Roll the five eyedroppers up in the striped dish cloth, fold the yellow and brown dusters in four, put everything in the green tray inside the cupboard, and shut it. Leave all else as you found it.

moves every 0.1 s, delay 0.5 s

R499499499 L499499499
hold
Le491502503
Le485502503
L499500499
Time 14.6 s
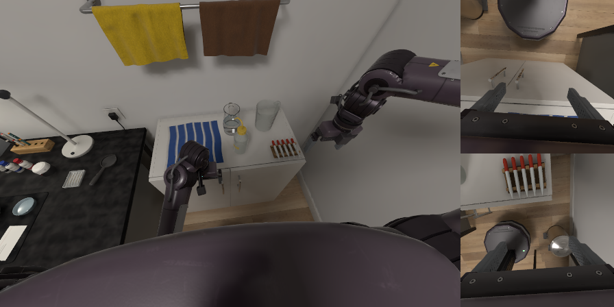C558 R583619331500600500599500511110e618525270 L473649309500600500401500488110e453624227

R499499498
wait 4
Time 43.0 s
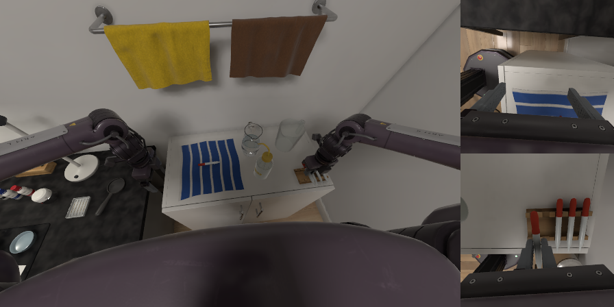C558 R584657323500600501597500523013e623552270 L423646315500600500489500599110e375555264

R464494479500483500500
R463495483500483500500
R462497486499484500500
R460498491499484501500
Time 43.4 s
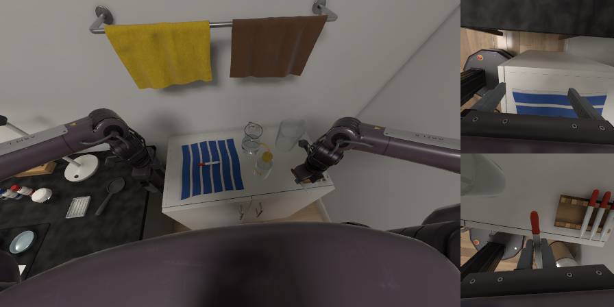C558 R567651310500600501590500543013e623552272 L423646315500600500489500599110e375555264

R459499494500483501500e468500539
R458500495500483500500e461499541
R457501496500484500500
R457501497500484500500
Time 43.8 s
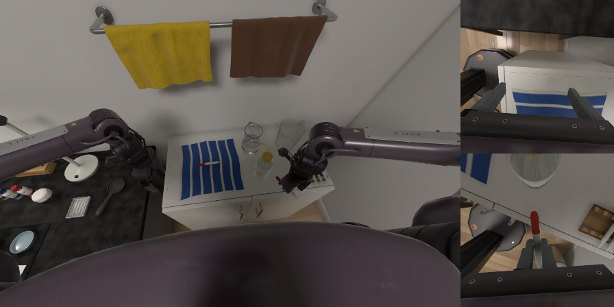C558 R553649303500600501578499562013e618551281 L423647315500600500489500599110e375555264

R459502498500483500500
R459502502500483501500
R459503505500484501500
R459505512500486500500e457500517
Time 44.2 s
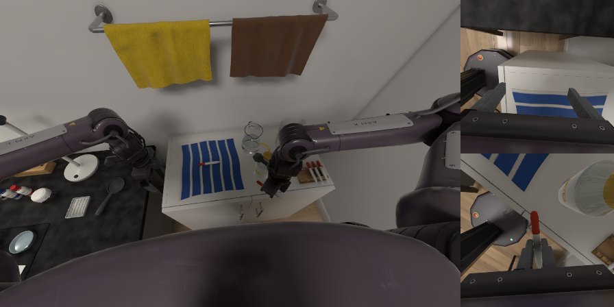C558 R534649301500600500560500580013e604551298 L423646315500600500489500599110e375556264

R459507520500486500500
R462507525501487501500
R465508528501488501500
R468510531500488500500
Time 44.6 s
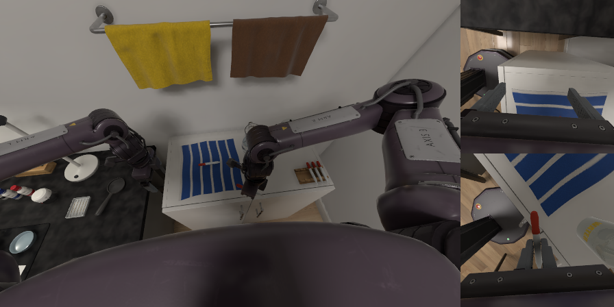C558 R516650301500600500538500593013e586554310 L423646315500600500489500599110e375555264

R469511532500487500500
R470512532501488501500
R472513532501488501500e464503498
R476513529500489500500
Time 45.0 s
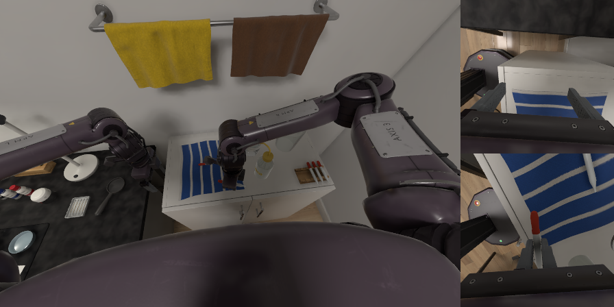C558 R498653311500600500518500598013e567554316 L424646315500600500489500599110e376555264

R479513525501491501500
R484515521501493501500
R488515517501496500500
R494515510501497500500
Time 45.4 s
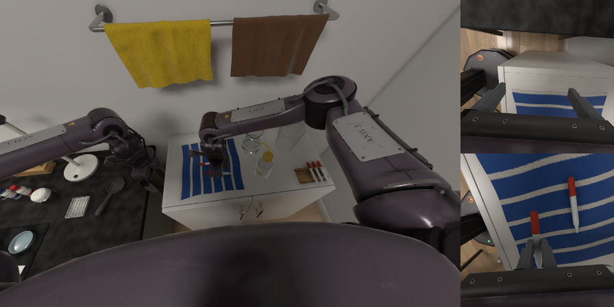C558 R484659325500600500499500600013e552556317 L424646315500600500489500599110e376555264

R498515503
R501513500
R501510499
R501505499
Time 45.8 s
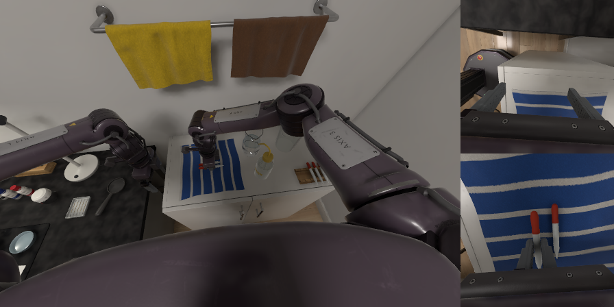C558 R475666336500600499486501599013e538560315 L424646315500600500489500599110e376555264

hold
hold
hold
hold
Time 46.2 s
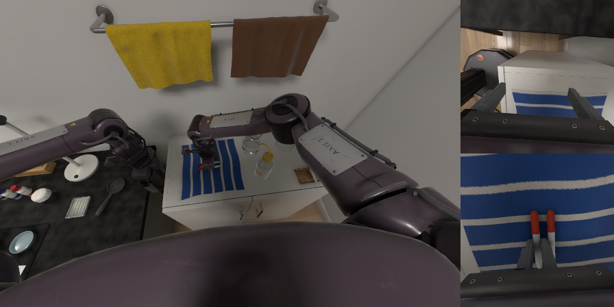C558 R474672338500600500484500599013e533564313 L424646315500600500489500599110e376555264

hold
R503499499
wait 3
R501499499500500500505
hold
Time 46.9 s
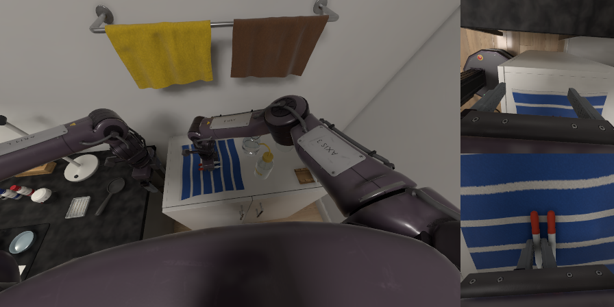C558 R474673338500600500484500599013e533565312 L424646315500600500489500599110e376555264

hold
hold
hold
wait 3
R502492499
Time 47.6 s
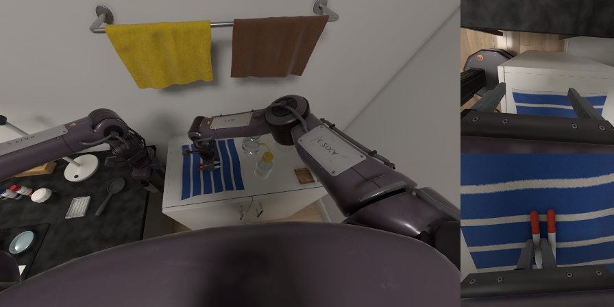C558 R474673338500600500484500599013e533565313 L424646315500600500489500599110e376555264

R502484499
R502481499500501500500
R503481496500502500500
R509479488500505500500
R517478478500508500500e524486507
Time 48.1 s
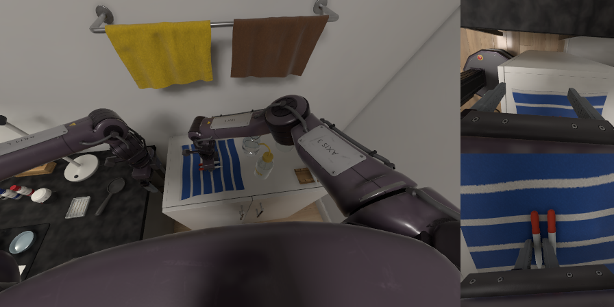C558 R474673338500600500484500599018e533565313 L424646315500600500489500599110e376555264

R524480470500509500500
R530482465499511500500
R533485463499512500500
R534488464500513500500
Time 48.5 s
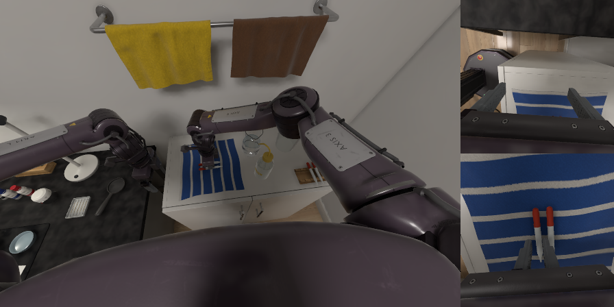C558 R476663336500600500488500599018e539560315 L424646315501600500489500599110e376555264

R535490465500513500500e535497498
R537492465499512500500e535497496
R539493468499512500500e536497494
R541493471500513500500
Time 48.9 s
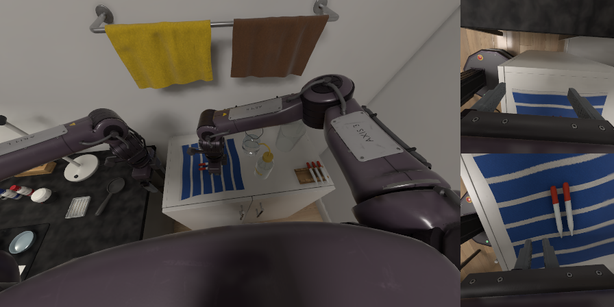C558 R486656324500600500502500600018e550556317 L424646315500600500489500599110e376555264

R544494478500515500500
R546495485499515500500
R545496492499516500500
R543497497500517499500
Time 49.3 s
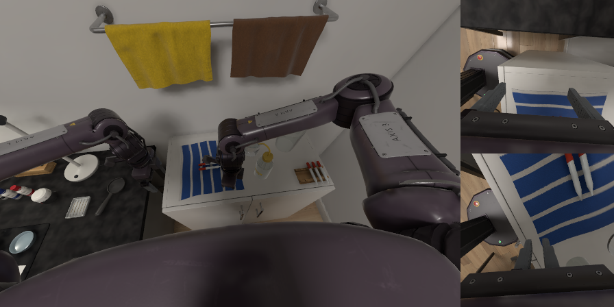C558 R501652309499600500521500598018e567554316 L424646315500600500489500599110e376555264

R543498500500517499500e541495473
R544498502500517500500e542495466
R545498502500517500500e540495462
R545499503500517500500
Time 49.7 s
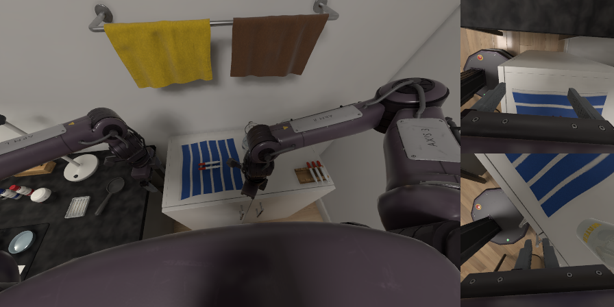C558 R520649301499600500543500590018e586553310 L423646315500600500489500599110e375555264

R545500506500517500500
R546501509500517499500
R545502513500517499500
R544504517500517500500
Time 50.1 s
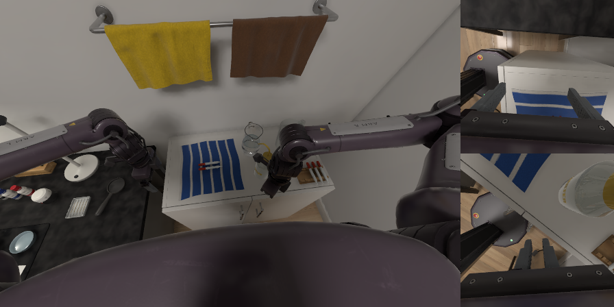C558 R539649301499600500565500576018e605552297 L423646315500600500489500599110e375555264

R543506519500517500500
R542506520500517500500
R540508522500515500500
R537511523500513499500
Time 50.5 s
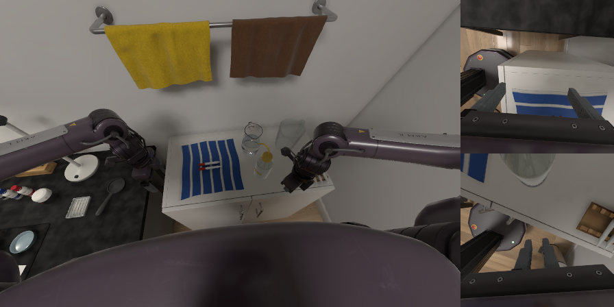C558 R559649305500600500583500556018e620551278 L423646315500600500489500599110e375555264

R533515523500510499500
R528518523501508500500
R522517520501506500500e495500516
R517515517500504500500
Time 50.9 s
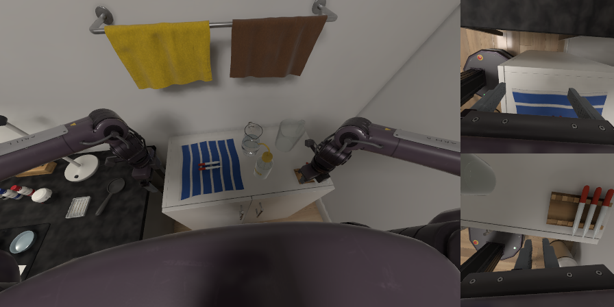C558 R578652314499600500594501533018e625552266 L423647315500600500489500599110e375555264

R512511514501503499500
R508508508501503499500
R503503503
hold
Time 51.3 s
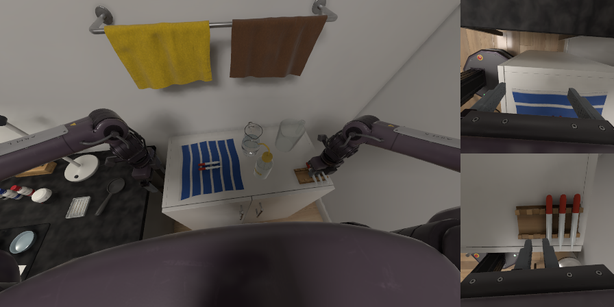C558 R592659324499600500598501518018e624553267 L423647315500600500489500599110e375555264

R499499499500500500500
hold
R500500499
R500503499
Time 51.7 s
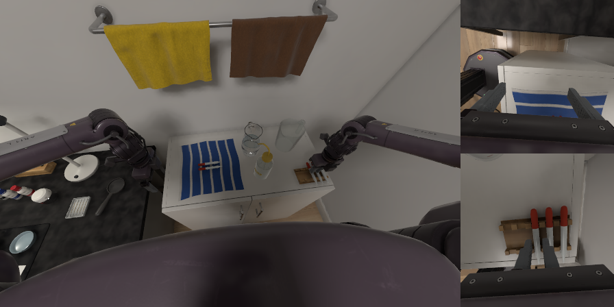C558 R597664330500600501599500514018e622553272 L423646315500600500489500599110e375555264

R499507499
R499509499
R499509499
R499507498
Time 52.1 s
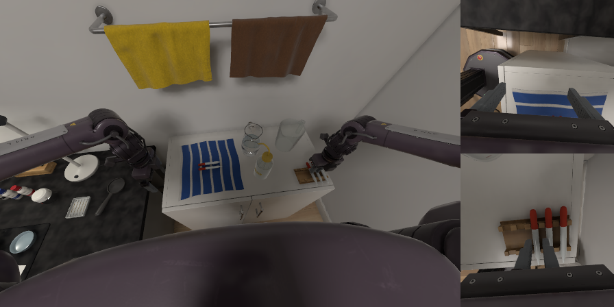C558 R597664330500600500599500514018e622553273 L423646315500600500489500599110e375555264

R499506499
hold
hold
hold
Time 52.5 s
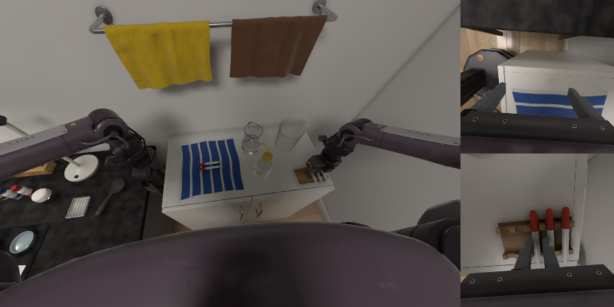C558 R597668330500600500599500514018e621554274 L423646315500600500489500599110e375555264

R500499499500500500497
hold
hold
R499499499500500500497
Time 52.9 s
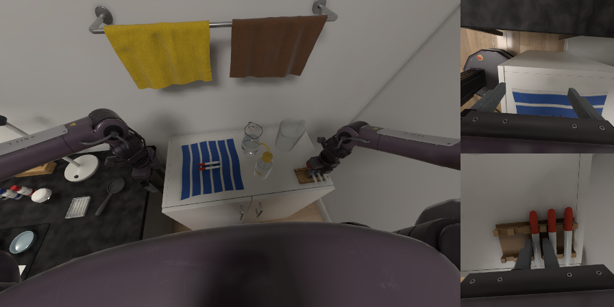C558 R597670330500600500599500514018e621555275 L423646315500600500489500599110e375555264

hold
R500499499500500500497
R500499499
hold
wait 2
